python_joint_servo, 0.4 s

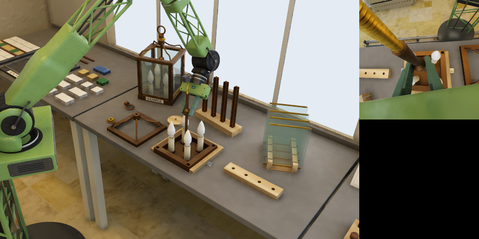R joints -5 43 109 -27 67 161, 701 -45 193, -49 -47 -73, -69 73 0, 27. Torso joints 678. Base. Camera 258 -1290 1029, 27 80 -54, 95 -31 2
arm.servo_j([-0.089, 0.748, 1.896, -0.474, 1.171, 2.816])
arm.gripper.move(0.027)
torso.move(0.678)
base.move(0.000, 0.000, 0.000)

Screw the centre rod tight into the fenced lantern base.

arm.servo_j([-0.088, 0.748, 1.897, -0.469, 1.172, 2.820])
arm.gripper.move(0.040)
